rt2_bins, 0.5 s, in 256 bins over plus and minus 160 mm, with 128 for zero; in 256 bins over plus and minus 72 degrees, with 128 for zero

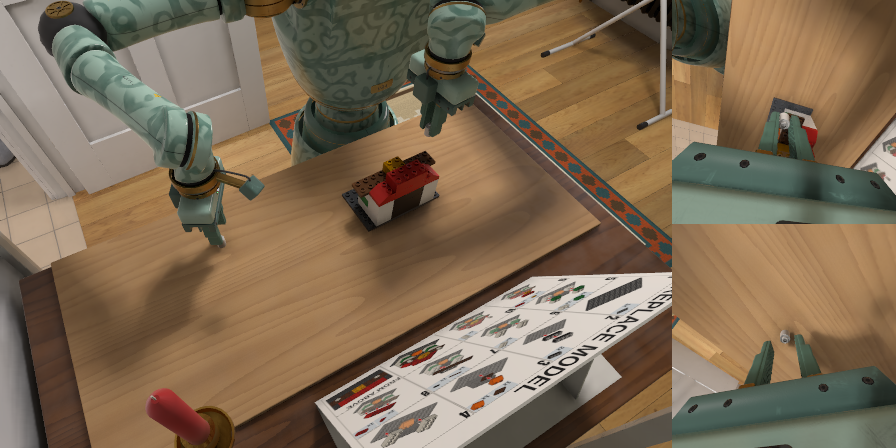R 403 -495 841, -1 1 -100, 88 -48 -1, 30. L 430 -89 914, -1 1 -100, 100 9 -1, 14. Base. Camera 872 -528 1470, -50 28 -82, 49 87 0

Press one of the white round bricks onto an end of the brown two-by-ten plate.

0 128 128 128 128 128 128 185 138 107 115 128 128 121 254 128 128 128
